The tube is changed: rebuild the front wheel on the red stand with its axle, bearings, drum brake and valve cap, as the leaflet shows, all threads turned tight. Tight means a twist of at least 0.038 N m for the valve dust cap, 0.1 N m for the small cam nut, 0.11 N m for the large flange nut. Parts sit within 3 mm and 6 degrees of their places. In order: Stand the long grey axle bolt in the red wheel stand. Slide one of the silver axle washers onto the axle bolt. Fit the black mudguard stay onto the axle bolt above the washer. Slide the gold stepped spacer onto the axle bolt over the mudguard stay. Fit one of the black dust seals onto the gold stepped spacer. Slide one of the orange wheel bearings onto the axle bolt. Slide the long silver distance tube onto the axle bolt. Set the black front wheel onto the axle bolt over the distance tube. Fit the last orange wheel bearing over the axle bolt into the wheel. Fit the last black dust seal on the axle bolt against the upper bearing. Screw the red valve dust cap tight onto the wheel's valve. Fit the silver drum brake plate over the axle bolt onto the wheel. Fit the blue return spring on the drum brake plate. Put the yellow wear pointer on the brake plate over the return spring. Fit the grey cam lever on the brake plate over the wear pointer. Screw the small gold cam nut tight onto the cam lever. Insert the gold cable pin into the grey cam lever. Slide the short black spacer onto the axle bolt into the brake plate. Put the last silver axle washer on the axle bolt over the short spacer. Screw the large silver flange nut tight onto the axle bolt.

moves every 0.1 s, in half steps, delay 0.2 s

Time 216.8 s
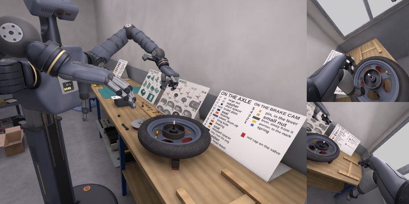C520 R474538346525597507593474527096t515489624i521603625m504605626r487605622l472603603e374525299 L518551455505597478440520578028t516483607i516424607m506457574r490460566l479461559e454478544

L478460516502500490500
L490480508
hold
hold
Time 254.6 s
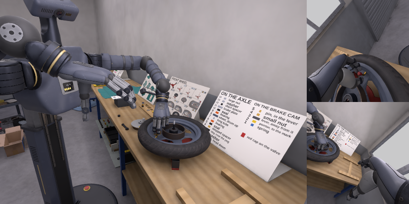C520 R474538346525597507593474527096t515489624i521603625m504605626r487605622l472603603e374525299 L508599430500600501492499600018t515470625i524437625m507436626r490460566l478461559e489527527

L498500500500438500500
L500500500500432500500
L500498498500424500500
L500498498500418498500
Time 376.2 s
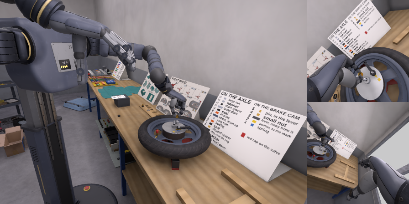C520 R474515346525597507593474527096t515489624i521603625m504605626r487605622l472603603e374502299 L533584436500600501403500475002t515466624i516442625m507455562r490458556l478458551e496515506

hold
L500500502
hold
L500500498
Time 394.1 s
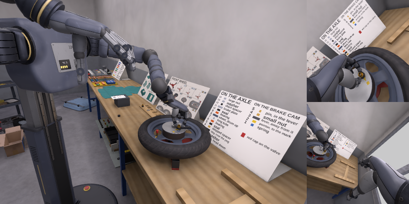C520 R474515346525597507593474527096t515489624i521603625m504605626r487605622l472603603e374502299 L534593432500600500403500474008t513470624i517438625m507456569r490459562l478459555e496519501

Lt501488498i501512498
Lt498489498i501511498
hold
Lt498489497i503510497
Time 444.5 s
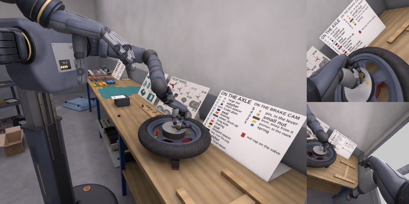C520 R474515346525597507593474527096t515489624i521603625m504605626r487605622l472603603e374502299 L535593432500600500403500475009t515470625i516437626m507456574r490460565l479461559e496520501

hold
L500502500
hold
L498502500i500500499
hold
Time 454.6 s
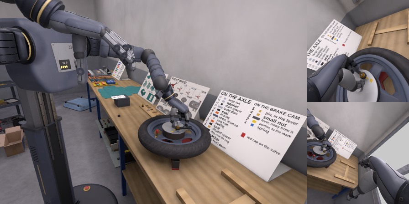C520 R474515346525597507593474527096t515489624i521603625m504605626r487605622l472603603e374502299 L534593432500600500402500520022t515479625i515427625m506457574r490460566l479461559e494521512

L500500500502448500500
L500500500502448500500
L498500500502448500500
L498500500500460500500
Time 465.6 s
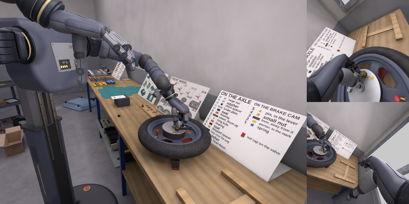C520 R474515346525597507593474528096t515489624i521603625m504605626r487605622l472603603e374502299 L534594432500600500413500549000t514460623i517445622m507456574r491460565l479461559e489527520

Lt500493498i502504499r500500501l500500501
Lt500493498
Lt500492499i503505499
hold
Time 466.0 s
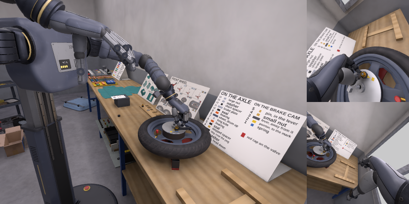C520 R474515346525597507593474527096t515489624i521603625m504605626r487605622l472603603e374502299 L534594432500600500413500549000t512456623i518446622m507456574r491460566l479461560e489527519

Lt500492499i502505499m500500501
Li501505498
Lt495503501i503497501
Lt493505500i505495501
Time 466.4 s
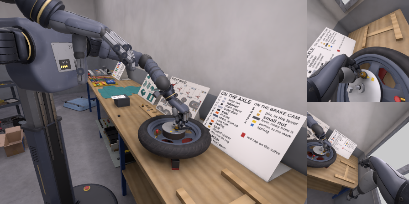C520 R474515346525597507593474527096t515489624i521603625m504605626r487605622l472603603e374502299 L534594432500600500413500549000t510452623i522447623m507456575r491460566l479461560e489527519

Lt492505500i505494501
Lt497505500i501494501
Lt504507500i496494500
Lt510507500i491494500
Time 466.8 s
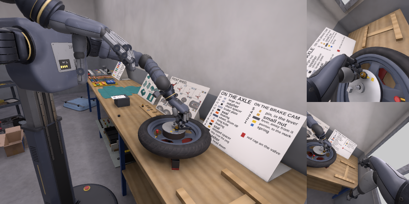C520 R474515346525597507593474527096t515489624i521603625m504605626r487605622l472603603e374502299 L534594432500600500413500549000t503458624i526441624m507456575r491460566l479461560e489527519

Lt511505500i491496500
Lt507500499i494500500
Lt504494499i498507499
Lt504488497i501513497
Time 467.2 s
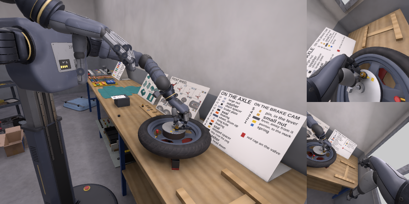C520 R474515346525597507593474527096t515489624i521603625m504605626r487605622l472603603e374502299 L534594432500600500413500549004t512464624i517435624m507456575r491460566l479461560e489527519

Lt502487497i502515496
Lt502488497
Lt502489497
Lt503489497i502511496
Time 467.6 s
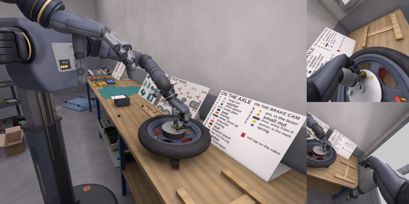C520 R474515346525597507593474527096t515489624i521603625m504605626r487605622l472603603e374502299 L535594432500600500413500549000t510460623i516438624m507456575r491460566l479461560e489527519

hold
Lt504492499i503510497
Lt504492499i503510497
hold
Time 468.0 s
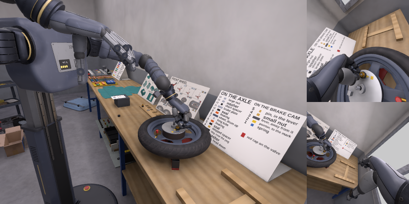C520 R474515346525597507593474527096t515489624i521603625m504605626r487605622l472603603e374502299 L535594432500600500413500549000t509454622i518441623m507456575r491460566l479461560e489527519

Lt503494499i501509497
Lt497503502i502500501
Lt495505501i504499500
Lt493506501i505496501
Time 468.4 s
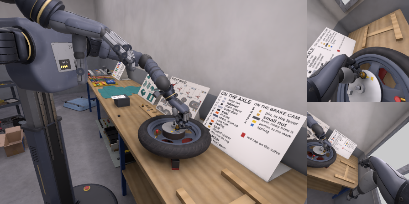C520 R474515346525597507593474527096t515489624i521603625m504605626r487605622l472603603e374502299 L534594432500600500413500549000t509452623i522445623m507456575r491460566l479461560e489527519

Lt496504500i503496500
L500498500t502506500i498494500
Lt508506500i492494500
Lt511506499i489495500
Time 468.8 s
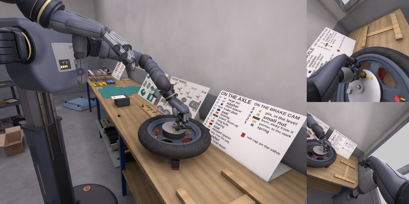C520 R474515346525597507593474527096t515489624i521603625m504605626r487605622l472603603e374502299 L534594432500600500413500549000t503459624i526441624m507455575r491460566l479461560e489527519

Lt509502499i493499500
Lt505496499i497504499
Lt503490498i501510498
Lt502487497i501512497
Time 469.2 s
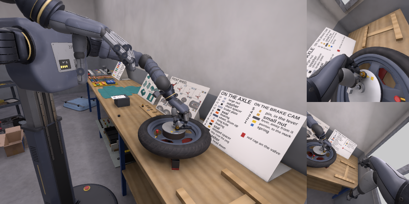C520 R474515346525597507593474527096t515489624i521603625m504605626r487605622l472603603e374502299 L534594432500600500413500549003t513464623i516436624m507456575r491460566l479461560e489527519

Lt500489497i501509498
hold
Lt500490497i501505498
Li502504499
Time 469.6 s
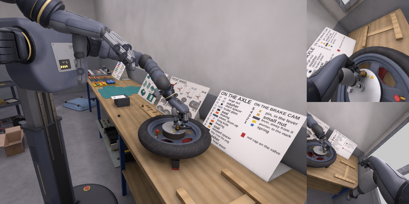C520 R474515346525597507593474528096t515489624i521603625m504605626r487605622l472603603e374502299 L534594432500600500413500549000t513459623i517445622m507456575r491460566l479461560e489527520

Lt500492499i503504499
hold
Lt500492499i502505499
Li502506499
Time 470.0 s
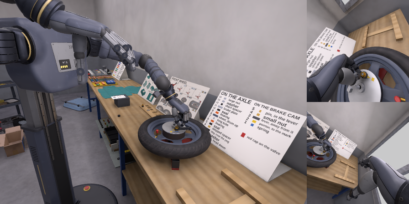C520 R474515346525597507593474527096t515489624i521603625m504605626r487605622l472603603e374502299 L534594432500600500413500549000t511455623i519446622m507456575r491460566l479461560e489527519

Lt501493498
Lt494504501i503497501
Lt492506501i505494501
Lt493506501i505493501
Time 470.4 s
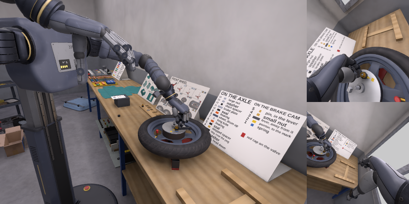C520 R474515346525597507593474527096t515489624i521603625m504605626r487605622l472603603e374502299 L534594432500600500413500549000t510451623i522448623m507456575r491460566l479461560e489527519

Lt499505499i501494500
Lt505506499i494493500
Lt510506499i490494500
Lt510505500i491496500
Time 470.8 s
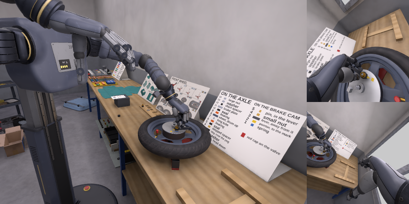C520 R474515346525597507593474527096t515489624i521603625m504605626r487605622l472603603e374502299 L534594432500600500413500549000t506460624i524438624m507456575r491460566l479461560e489527519

Lt506499500i495502500
Lt503492499i499508499
Lt502487497i501512497
Lt500488497i502511497
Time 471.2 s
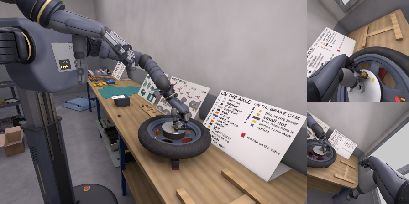C520 R474515346525597507593474527096t515489624i521603625m504605626r487605622l472603603e374502299 L534594432500600500413500549003t514464624i516436624m507456575r491460566l479461560e489527519

hold
hold
Lt500494498
Li502505498
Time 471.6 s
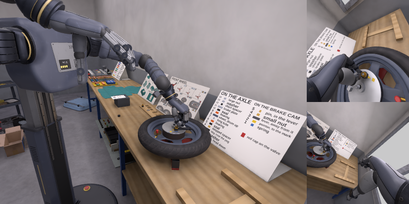C520 R474515346525597507593474527096t515489624i521603625m504605626r487605622l472603603e374502299 L534594432500600500413500549000t513456622i517445622m507456575r491460566l479461560e489527519

Lt500494498
Lt499494498
Lt499493499i501505499
Li501506499
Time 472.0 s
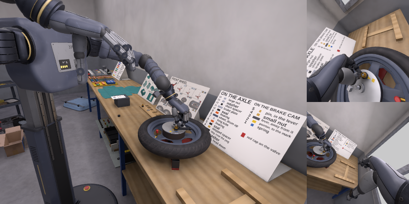C520 R474515346525597507593474527096t515489624i521603625m504605626r487605622l472603603e374502299 L534594432500600500413500549000t513455622i519445622m507456575r491460566l479461560e489527519

Lt496504501i502497501
Lt495507501i504494501
Lt495508501i505493501
Lt498506500i502494500
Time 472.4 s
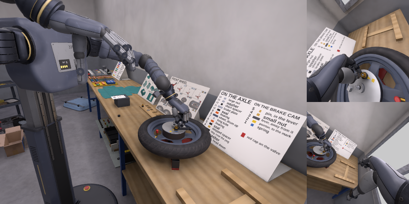C520 R474515346525597507593474527096t515489624i521603625m504605626r487605622l472603603e374502299 L534594432500600500413500549000t509457624i521442623m507456575r491460566l479461560e489527519

Lt503505500i497496500
Lt507504500i493497500
Lt508503500i493498500
Lt506499500i496501500
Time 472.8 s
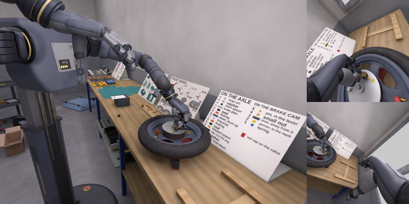C520 R474515346525597507593474527096t515489624i521603625m504605626r487605622l472603603e374502299 L534594432500600500413500549004t512465624i518436624m507456575r491460566l479461560e489527519

Lt503494499i499506499
Lt502488497i501511498
Lt502487497i501511498
Lt499490497
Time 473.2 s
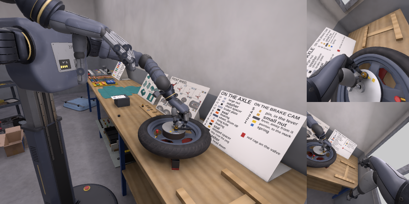C520 R474515346525597507593474528096t515489624i521603625m504605626r487605622l472603603e374502299 L534594432500600500413500549000t514458623i517444622m507456575r491460566l479461560e489527519

Li501504499
hold
hold
hold
hold
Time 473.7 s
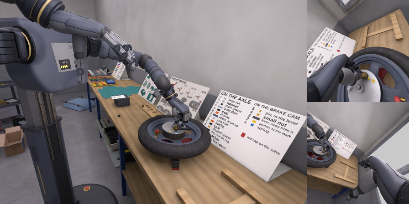C520 R474515346525597507593474527096t515489624i521603625m504605626r487605622l472603603e374502299 L534594432500600500413500549000t513455622i517444623m507456575r491460566l479461560e489527519

Li501505498
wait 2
Lt502498499i500501499
Lt500505501i499495500
Lt499509502i499490501
Li500492501
hold
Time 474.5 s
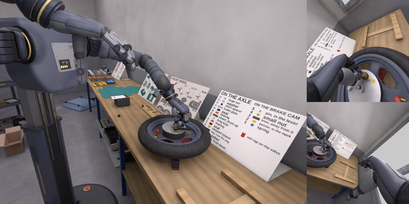C520 R474515346525597507593474527096t515489624i521603625m504605626r487605622l472603603e374502299 L534594432500600500413500549000t513461623i517438623m507456575r491460566l479461560e489527519

hold
Lt501501500
Lt501500500
Lt501502500i499502501
Lt502504500i499504501m499501499
Li499505501
Li499503501
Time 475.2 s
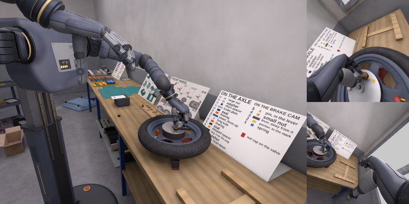C520 R474515346525597507593474527096t515489624i521603625m504605626r487605622l472603603e374502299 L534594432500600500413500549004t513465624i516436624m507456575r491460566l479461560e489527519

Lt501499500i499499500
L500494502500498500500t501499500i499498500
L502478502500494500500t501502500i500496500
L506472500500482500500t500506500i499495500
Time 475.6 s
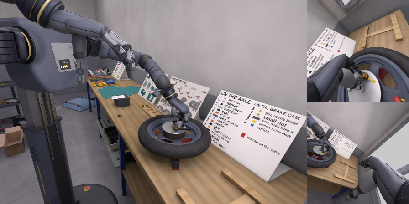C520 R474515346525597507593474527096t515489624i521603625m504605626r487605622l472603603e374502299 L534593432500600500413500549005t514468624i515438625m506457574r491460566l479461560e489527520

L510484498500466500500t500507500i500495500
L512496496500454500500
L516502498500448500500
L518502498502446500500e512510454
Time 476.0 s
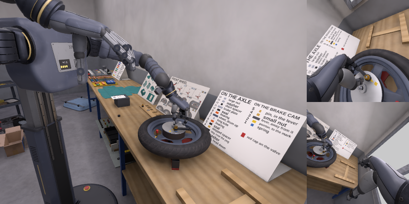C520 R474515346525597507593474527096t515489624i521603625m504605626r487605622l472603603e374502299 L536589432500600500405500532014t515473624i515433625m506457574r491460566l479461560e490528516

L516502498502446500500e512508450
L516500498500446500500e510510448
L516502498500446500500e508512446
L516502498500446500500e506512444
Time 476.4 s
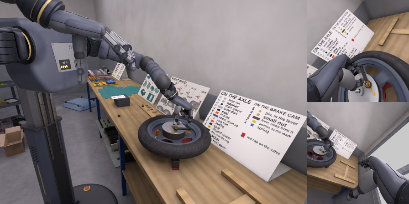C520 R474515346525597507593474527096t515489624i521603625m504605626r487605622l472603603e374502299 L539590431500600500400500491015t515475624i516432625m506457574r491460566l479461560e492531505

L516502498500446500500e504510442
L516502500502446500500
L516502500502446500500
L514500498500448500500
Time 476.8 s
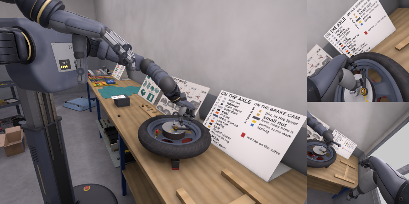C520 R474515346525597507593474527096t515489624i521603625m504605626r487605622l472603603e374502299 L543590431500600500413500451015t515475624i516432625m506457574r491460566l479461560e493533493

L514502498500452500500
L510506500500464500500
L506514500502478500500
L504522500502488500500
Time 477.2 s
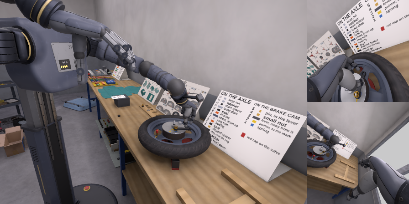C520 R474515346525597507593474527096t515489624i521603625m504605626r487605622l472603603e374502299 L546591431500600500437499422015t515475624i516432625m506457574r491460566l479461560e493534482

L502526500
L500520500
hold
Lt500496500i499503500
